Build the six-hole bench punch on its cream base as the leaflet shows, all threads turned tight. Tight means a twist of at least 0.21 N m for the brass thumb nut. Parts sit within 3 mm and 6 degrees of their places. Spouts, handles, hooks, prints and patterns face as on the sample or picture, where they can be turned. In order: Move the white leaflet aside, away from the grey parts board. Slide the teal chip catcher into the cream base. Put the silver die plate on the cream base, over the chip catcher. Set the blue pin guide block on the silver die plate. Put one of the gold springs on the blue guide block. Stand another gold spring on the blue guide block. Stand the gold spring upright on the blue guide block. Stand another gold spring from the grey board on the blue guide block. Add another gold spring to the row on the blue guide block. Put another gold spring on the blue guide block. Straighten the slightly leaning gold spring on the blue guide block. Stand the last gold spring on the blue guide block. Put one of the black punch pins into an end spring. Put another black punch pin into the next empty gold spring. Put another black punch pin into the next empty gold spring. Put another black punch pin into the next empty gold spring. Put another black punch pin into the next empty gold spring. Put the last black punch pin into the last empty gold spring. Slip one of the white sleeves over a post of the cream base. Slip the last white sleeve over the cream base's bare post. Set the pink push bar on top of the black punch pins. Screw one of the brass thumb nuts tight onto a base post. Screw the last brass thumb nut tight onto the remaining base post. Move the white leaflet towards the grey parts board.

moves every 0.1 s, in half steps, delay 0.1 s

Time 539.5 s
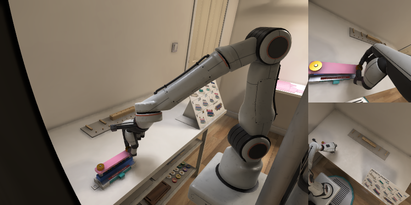C524 R480631409498600500468499595010t524544654i525587656m509564589r485561579l469559572e584510391

R500500497500574497500
R500500497498574499500
R500500497498572499500
R498500499498574499500
R498500499500572497500
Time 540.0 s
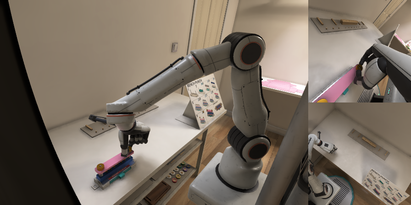C524 R480631409498600500535500594010t524544654i525587656m509564589r485561579l469559572e565515388

R498500499498572499500
R498500499498574499500
R498500499498574499500
R497500500498572499500
R499500502497574500500
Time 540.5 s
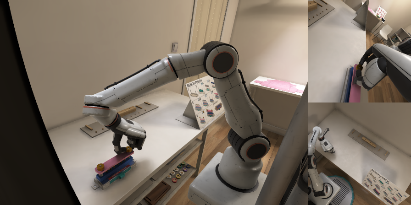C524 R479631408499600501587500550010t524544654i525587656m509564589r485561579l469559572e549523390

R499500502497574500500
R499500502497574500500
R499500502497572500500
R499500502499570502500
R499500502499568502500
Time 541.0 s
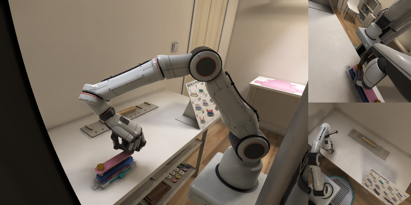C524 R479631408500600501599500484010t524544654i525587656m509564589r485561579l469559572e541528397

R500498503497554500500
R500498503497538500500
R500498503499522502500
hold
hold
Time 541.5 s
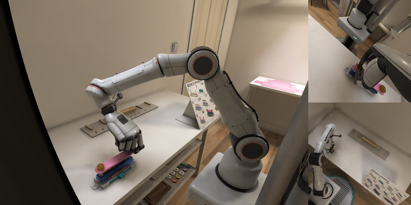C524 R479631408500600501586500449010t524545654i525587656m509564589r485561579l469559572e541528402

Rt502508497i501491496
Rt501503499i501497499
Rt500499500i500501500l500500501
R502500501t500499500i500501500l500500501
Rt500498500i500501500l501500500
Rt500497500i500502500l501500500
Rt499494501i499505500m500499503r500499502l501499501
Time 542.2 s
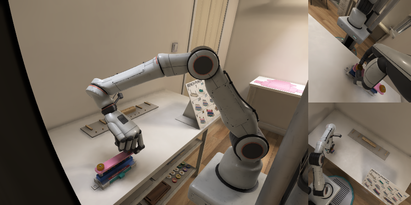C524 R479631408500600501586501449013t524543654i525589657m509564589r485561579l468559572e542528403

Rt500496500i499506499m500499508r500500505l500500504
Rt500498500i499504500m500499508r500499506l500499505
Ri500501500m500500509r501495507l502496506
Rm500500508r501496506l501497507
R503494502m500499507r500498506
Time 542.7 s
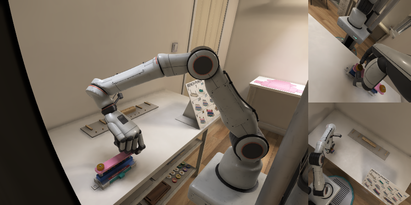C524 R478631408500600501586500449020t524538655i524595656m509563598r486559586l469557578e542528403

R503490502500498500500r500501505l500501504
R504492501500486500500m500499502r500500503l501500502
R503498500500468500500r500500502l501500502
R504500498500448500500
R504498498500434500500
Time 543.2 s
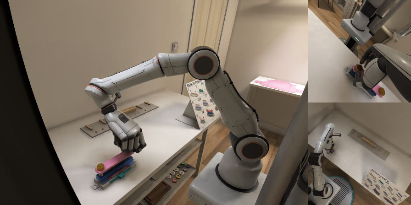C524 R479630408500600500591500459019t524538655i524595656m509562605r486557593l470556584e541528401

R504498501502420501500
R504498501503408500500
R503498500503406500500
R503498500503402500500
R504496501503404500500
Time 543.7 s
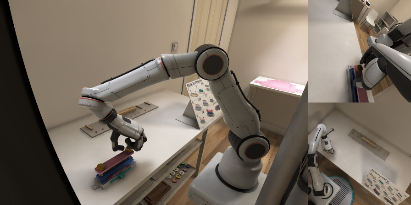C524 R479630409499600499594501534019t524538655i524595656m509561605r486557594l470556585e545525392

R504496501503404500500
R504498501503404500500
R502498501502404501500
R502496501502402501500
R503496502502404501500
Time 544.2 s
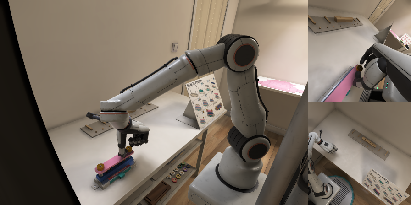C524 R479630409500600500540500592019t524538655i524595656m509561605r486557594l470556585e563515388

R503498500500404503500
R503498500500406503500
R503498500500416503500
R502496501500426503500
R503496502500442503500
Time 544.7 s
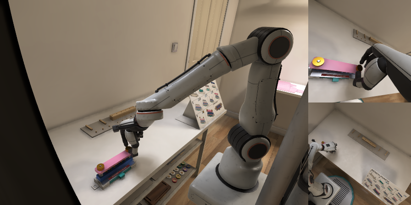C524 R479630409501600500447500585019t524538655i524595656m509561605r486557594l470556585e587510391

R503496502500460503500
R502498501498480503500
hold
hold
R502498501502500501500
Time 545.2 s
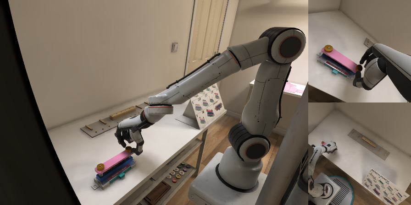C524 R479630409500600500423500563019t524538655i524595656m509561605r486557594l470556585e595509392

hold
hold
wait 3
R503502500
R503502500498500499500
hold
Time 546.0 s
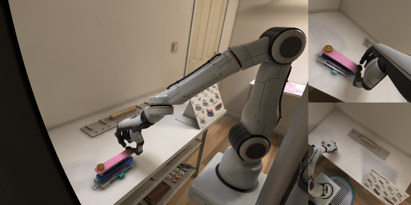C524 R479630409499600501423499563019t524538655i524595656m509561605r486557594l470556585e595509392

hold
Rt500503500i500497500
Rt500505500i500495500
hold
Ri500495500
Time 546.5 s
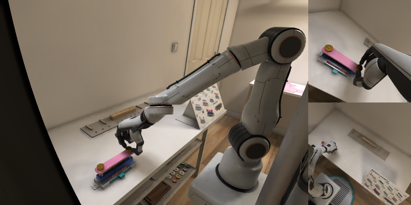C524 R479630409500600500423500563015t524541655i524592657m509561605r486557594l470556585e595509392

Rt500502500i500495500
Ri500500499
Rt500498500i500499499
Rt501502499i501495498m500500499r500500499l500500498
Rt501506497i502490497m500500496r500500496l501500496
Rt501510496i502488495m500500495
R503498500500502500500m500500495r500500496l501501496
R503498500502516501500t501510496i502488495m500500495r500500496l501501496
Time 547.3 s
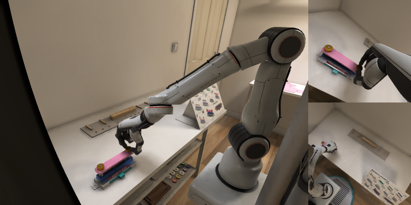C524 R479630409500600500423500563009t525544654i525588656m509562602r486557591l470556582e595509392

R503498500500530503500t501509497m500500496r500500496
R503498500499548502500m500500496r500501496l500501497
R503498500498562499500m500500496r500501496l500501497
R501500498501568498500m500500496r500501496l500501497
R501500498501572498500m500500496r499501496l500501497
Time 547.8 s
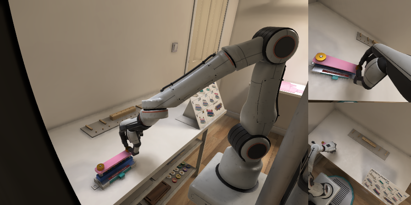C524 R479630409499600500443500582008t525545654i525587657m509562595r486557585l470557577e588510391

R501500498500572500500
R501500498498574499500m500502498r499502498l500501498
R501500498500572497500
R501500498500574497500
R501500498498574499500m500501499r500502499
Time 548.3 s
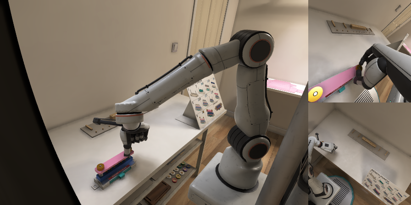C524 R479630409499600500514500599009t524545654i525587657m509563590r486559580l469559573e569513388

R501500498498572499500
R501500498498572499500
R500500500498574499500
R500500500498574499500
R500500500498574499500
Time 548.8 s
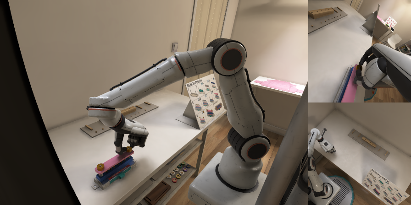C524 R479630409499600501569500572010t524545654i525587657m509564589r486561580l469559572e552521389

R500500500500572500500
R500500500499574502500
R500500500497574500500
R500500500497572500500
R499500502497572500500
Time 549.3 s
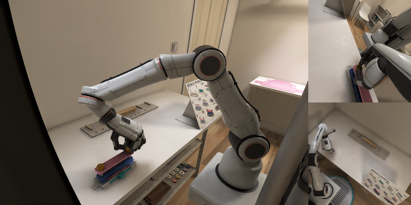C524 R479630408499600501599501511010t524545654i525587657m509564589r486561580l469559572e542527395

R499500502497564500500
R502500501499552502500
R502500501499538502500
R502500501499520502500
hold
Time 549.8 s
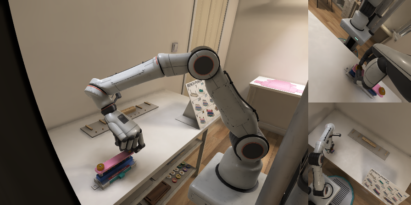C524 R479630408500600501588500452010t525545654i525587657m509564589r486561580l469559572e542528402

R502500501499500502500
hold
Rt501507497i501492496
Rt500502499i500497499
Rt500499500i500501500
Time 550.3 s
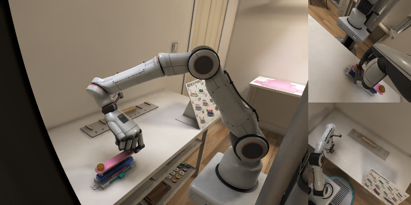C524 R479630408500600500586500449010t525545654i525587657m509564589r486561580l469559572e542528403

Rt500499500i500501500
Rt500498500i500502500
Rt500497500i500502500
Rt499494501i499506500m500499502r500499502l500499502
Rt499496500i499506499m500499508r500496505
Rt500498500i500503499m500497511r500497509l501497507
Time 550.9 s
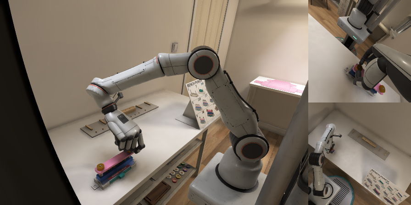C524 R479630408500600500586500449016t524541654i525591657m509564589r486560580l469559573e542528403

Rm500498511r500500506l501499504
Ri500499500m499500508r500500504l501498507
Rr500500503l501499506
R503496500500498500500m500501503
R503496500500486500500r500500503
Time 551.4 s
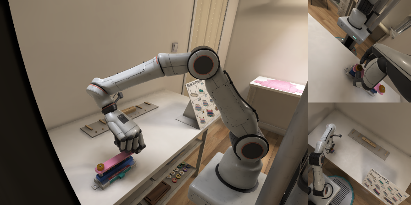C524 R479630408500600500586500449019t524538654i524594656m509562604r486558589l469556582e542528403

R503496500500470500500m500500501r500500503
R503498500500450500500r500500503l500500501
R504500501500434500500
R506500499503418500500
R506498499503408500500
